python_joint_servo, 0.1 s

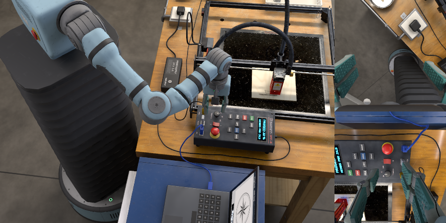R joints 6 65 98 65 -100 -38, 316 -477 1042, -2 -2 -100, -71 71 0, 45. L joints 68 0 46 0 -115 0, 552 212 1126, 0 0 -100, 0 -100 0, 120. Torso joints 497. Camera -251 -1058 2184, 31 48 -82, 80 -60 -5
right.servo_j([0.105, 1.136, 1.709, 1.139, -1.750, -0.662])
right.gripper.move(0.045)
left.servo_j([1.195, 0.000, 0.803, -0.001, -1.999, 0.000])
left.gripper.move(0.120)
torso.move(0.497)

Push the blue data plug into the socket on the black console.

finish()
